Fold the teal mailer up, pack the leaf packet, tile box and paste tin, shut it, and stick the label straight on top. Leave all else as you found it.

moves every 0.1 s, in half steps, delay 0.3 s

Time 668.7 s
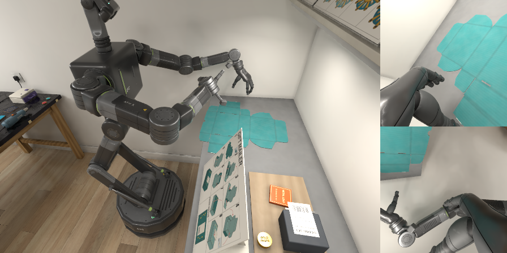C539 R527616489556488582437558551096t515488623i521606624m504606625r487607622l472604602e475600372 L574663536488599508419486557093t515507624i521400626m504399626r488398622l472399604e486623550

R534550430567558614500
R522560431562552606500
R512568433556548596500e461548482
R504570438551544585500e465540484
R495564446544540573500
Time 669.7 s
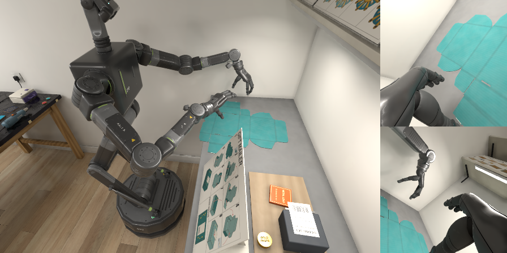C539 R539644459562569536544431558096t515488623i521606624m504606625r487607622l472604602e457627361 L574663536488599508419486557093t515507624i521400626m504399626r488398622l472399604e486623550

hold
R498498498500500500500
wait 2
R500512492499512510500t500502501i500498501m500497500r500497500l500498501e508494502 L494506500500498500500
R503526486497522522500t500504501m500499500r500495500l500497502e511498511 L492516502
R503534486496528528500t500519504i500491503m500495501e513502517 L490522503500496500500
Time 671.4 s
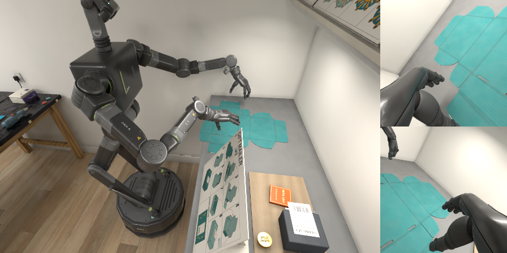C539 R539665448530594514593468516077t515505627i521596627m504598625r488602622l472601604e461631369 L571673538488599507416486552093t515507624i521400626m504399626r488398622l472399604e481630552

R507534482496530528500 L490520503500496500500
R507536480498528526500 L490520501500496500500
R507538482498528526500 L492520502500496500500
R505538480496530528500 L492520501500496500500
R505532482496528526500 L492520502
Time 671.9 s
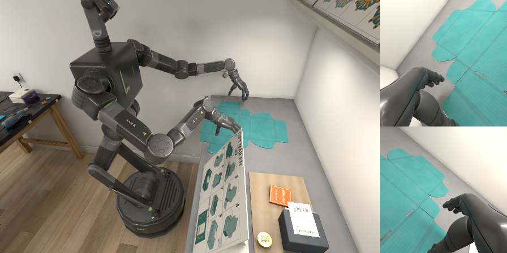C539 R541675444508600506599493492093t515493625i521600626m504601625r488602622l472601604e466632378 L570679539488599507414486549093t515507624i521400626m504399626r488398622l472399604e479632553

R503520488497516516500 L492512501
R500506496500506506500
hold
R498496498
hold
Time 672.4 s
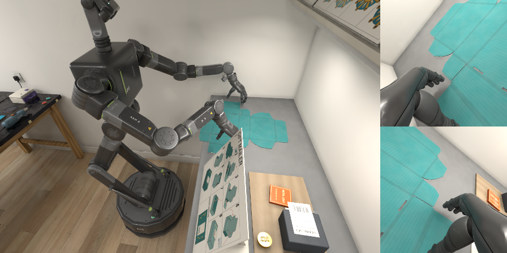C539 R542684440487599504594514470093t515493624i521600626m504601625r488602622l472601604e469632388 L568684540487599506413486547093t515507624i521400626m504399626r488398622l472399604e477635553

hold
R498514498 L498514498
R498530498 L498528498500498498500
R498534498 L496532498
R498526500e500504504 L496524498
R496520500 L496518498
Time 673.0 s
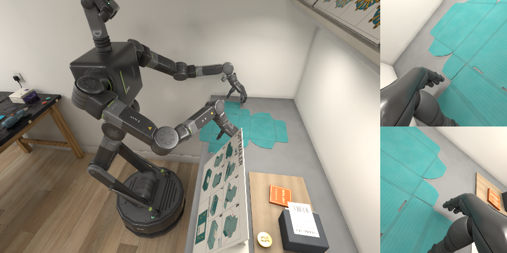C539 R542686440487599504594514469093t515493624i521600626m504601625r488602622l472601604e469633388 L568686540487599506413486547093t515507624i521400626m504399626r488398622l472399604e477636552

R496514500 L496514498
R498508498 L498506498
hold
Lm500499500
hold
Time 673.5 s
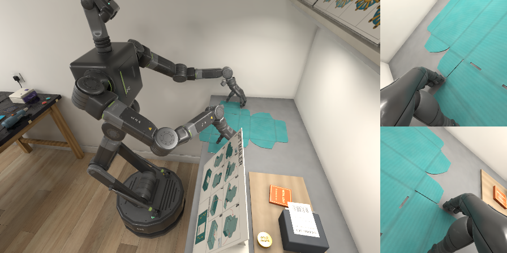C539 R542691440487599504594514469093t515493624i521600626m504601625r488602622l472601604e468634389 L568692540488599506412487546092t515507624i521400626m504399625r488398622l472399604e476637551

hold
R492500505 L488502497
R485500509 L480500495m500498500
R478500505 L473500490
R474500492500498502500 L469500488
R469500482500496500500 L459500483502498502500i500498499m501501501
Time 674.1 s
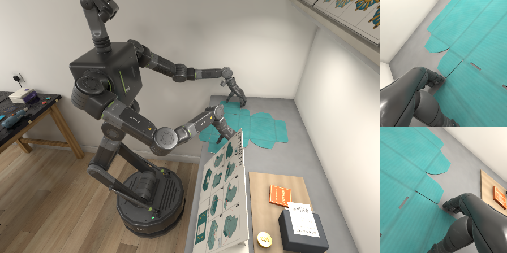C539 R542692440488599504594513469093t515493624i521600626m504601625r488602622l472601604e468634389 L568692539489599506412488546093t515507624i521400626m503399625r488398622l472399604e476638552

R464500474500496500500m500498500 L449500479502496504500
R456500469502496502500m500498500 L437500474500496504500i501498498m501502501
R452500467502494502500 L430502470500496502500i501497498
R450500465500494502500i500501499 L428502469500494502500i501496497m501503500
R450500465500494502500 L430502470500494502500i500495497
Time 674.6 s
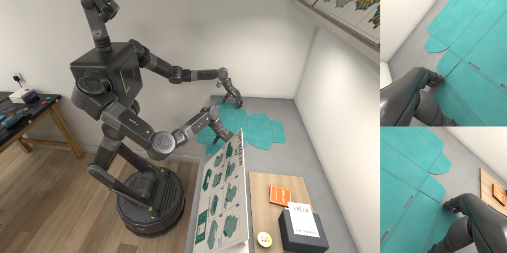C539 R536692438488599503595512471093t515493624i521600626m504602625r488602622l472601604e465636384 L560692536489599506412487545093t515507624i521402626m504397625r488398622l472399604e468643556

R454500469i500502499 L435502474i500496497
R462500474500496500500i500504498 L443500476500496504500i500498500m500502501
R469500480i500505498 L455500481i500501501
R475500484500498502500i500504499e487494477 L465500484502498502500
R483500491m499499501 L475502488i500502501
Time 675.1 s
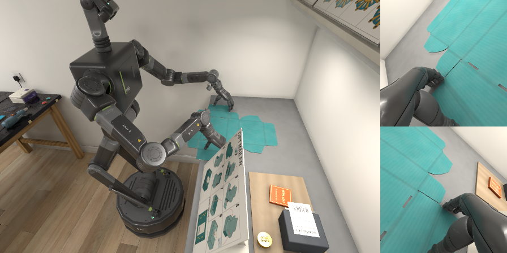C539 R524692430487599503596513475092t515493624i521598627m504601625r488602622l472601604e458638372 L544692529489599506410488541094t515507624i521397624m505399625r488398622l472399604e455649561

R490500497 L484502493m500501500
Li501502501
R498500500
R502492496 L500492502
R506480492 L504482504
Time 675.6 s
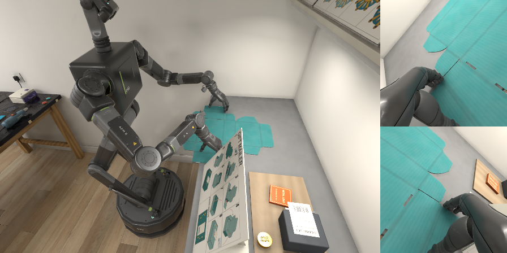C539 R519692427487599503596513477094t515493624i521601626m504602625r488602622l472601604e454637367 L537691526489599506409487539094t515507624i521398625m504399626r488398622l472399604e450651563

R506462492m500499500 L506464504500500502500i500502501m500499500
R502452498m500500499 L502452502i499500500
R498466500m500501499 L500462500
R498484500
hold
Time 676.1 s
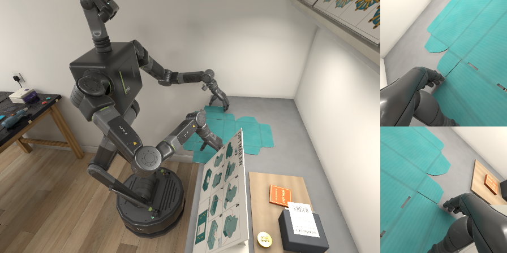C539 R520688426487599503596514477093t515493624i521602626m503600626r488602622l472601604e455636367 L537689527487599506409486539093t515507624i522399626m504400626r488398622l472399604e451650563

hold
hold
Rt500513500i501511496m501514498r499514496l501488505
Rt499516500i501510496m501519495r499515496l497487505
Rt500517499i501510496m501519495r499512496l496483506
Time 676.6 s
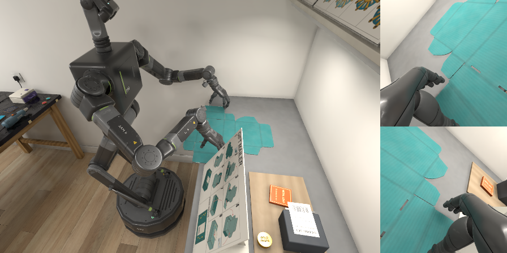C539 R520684426486599503596514477094t515493624i521602626m503601625r488602622l472601604e456635366 L538684527487599506409486539091t515507624i520404627m504399626r488398622l472399604e452649564

Ri501511494m500514495r499508497l498483504
Ri501512494m500509498l499483502
Rm500507498l502483501
Rm500506498l504484499
Rm500506498l506485498
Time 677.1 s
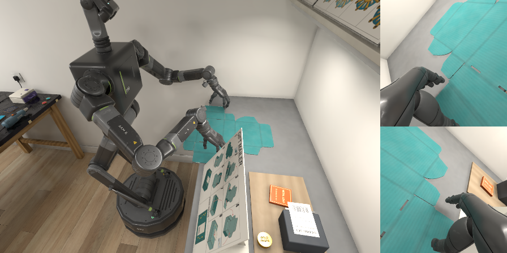C539 R520684427487599503596514477093t515513624i522616619m504626619r486620616l469578612e456635366 L538684527487599506409486539091t515507624i520404627m504399626r488398622l472399604e452649564

Rm500505498l506485497
Rm500503499l506486495
Rl506486494
Rl505487493
Rl504489493
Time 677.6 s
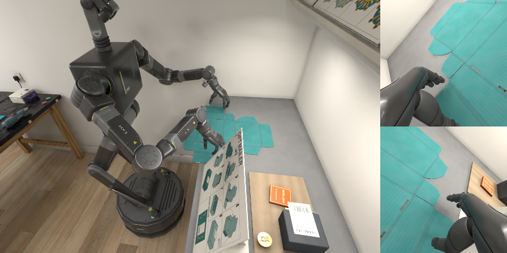C539 R520684427487599503596514477096t515513624i523622616m504635616r486621616l475552610e456635366 L538684527487599506409486539091t515507624i520404627m504399626r488398622l472399604e452649564

Rl502493494 Lt519507498i501490497m500484497r499486496l498490494
Rl502496496 Li502492498m500481496r498482494l496492495
Rl501497496 Lt520504497i503492497m500481494r497482493l496495497
Rl501498496 Lt520501496i502492497m500482492r497483491l496495496
Rl501498496 Lt517500496i501492497m500482491r498484489l497494495
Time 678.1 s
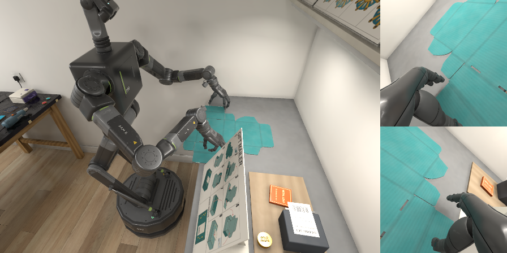C539 R520684427487599503596514477096t515513624i523622616m504636616r486621616l483534598e456635366 L538684527487599506409486539096t530513623i521398625m504385623r487386618l470392600e452649564

Rl501498496 Lt516499496i501492497m500486492r498484488
Rl501498496 Lt517499494i501492496m500490494r499489491l498495496
Rl500498496 Lt517498493i501493496m500493496r499493494l498495496
Rl500499496 Lt518497492i501493496m500494497r499495495l498495496
Rl500499496 Lt516497491i501492496m500495497l498495495
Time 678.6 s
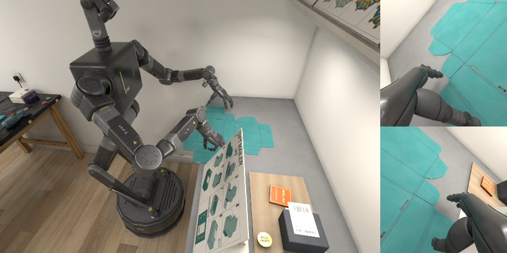C539 R520684427487599503596514477096t515513624i523622616m504636616r486621616l484530592e456635366 L538684527487599506409486539096t555514617i524389622m504361612r483362603l466388597e452649564

Rl500499496 Lt514497492m500495497l498496495
Rl500499495 Lt513497491i500493496m500495496l499496495
Rl500499495 Lt512497491i500493495m500495495l499496495
R494498502500496500500l500500495 L498498500500502500500t513496489i500493495
R481498513500484500500l500500495 L507498508500512498500t512495489i501493495l498496495
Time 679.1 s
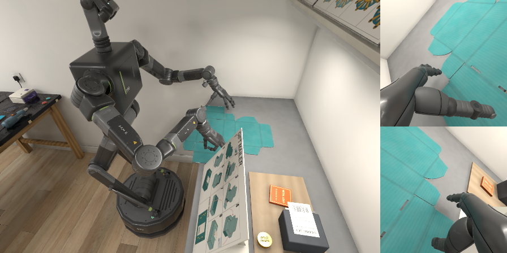C539 R520684427487599503596514477096t515513624i523622616m504636616r486621616l484528585e456635366 L538684527487599506409486539096t582509604i525380618m504351606r482355597l463382591e452649564

R466496524500472500500l500500495 L519496519498524498500t512495487i501493495l498496495
R460496532500464498500l500500495 L524496526498532498500t511494487i501493495l498496495
R458496533500462500500l500500495 L526500528498534496500t510495488i501493495l499496495
R458498535500462500500l500501495e497492488 L528504526498534496500t508495489i501494495l499497496
R457498539502462500500l500501496 L533510524498534496500t508494487i500494494
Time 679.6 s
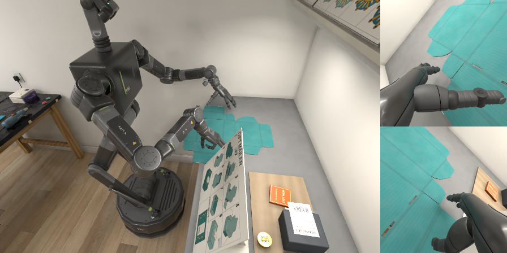C539 R516684430486599501598514489096t515513624i523622616m504636616r486621616l484527577e455635365 L540684529488599506414487549096t602502585i525373613m504347602r482355597l462378588e454647565

R457498551502462500500l499501496 L541520519498534498500t508493484i500494494
R460500564500464500500l499501496 L547532513496534496500t508492483i500494494
R469502578500474500500l499501496 L556542507496532496500t506492484i501494494
R478504589500486500500l499502496 L560550504496528496500t505492485i501494494
R486506595l499502496 L542538501498518498500t503493487i501494494
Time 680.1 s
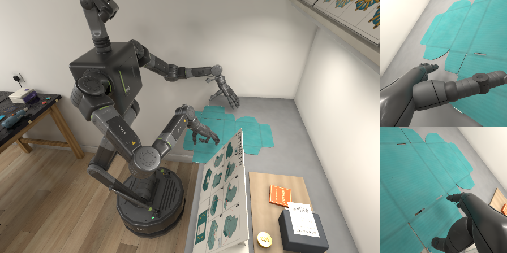C539 R506684441487599497596513523096t515513624i523622616m504636616r486621616l483528569e455634364 L550688536493599507432490573096t617492563i525366607m504347602r482355597l461375583e461642564

R492506602502500498500l499502496e533520588 L516516499500508498500i501495494
R493506608502502498500l499502496e530516596 L500502500i501495494
R495506610500504498500l499502496e526514602 Li500496494
R495508606500506498500l499503497e520512603 Li500496495
R498510604500506496500l499503497 L498498500
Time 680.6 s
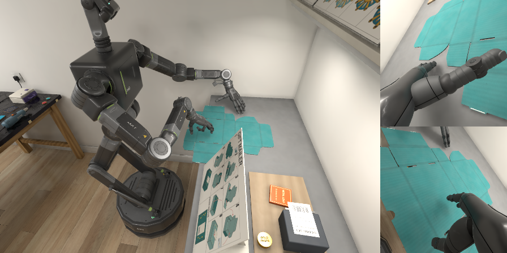C539 R502686465488599496594513531096t515514624i523622616m504636616r486621616l482531562e461639380 L560696536496600505446493584096t623481542i527359600m504347602r482355597l461375583e475637553

R497516582502504496500l499503497
R497524552502502494500l499503497e501502548 Li500499499
R497530520502500494500e501500518
R498528504502500494500
R496522498502500492500
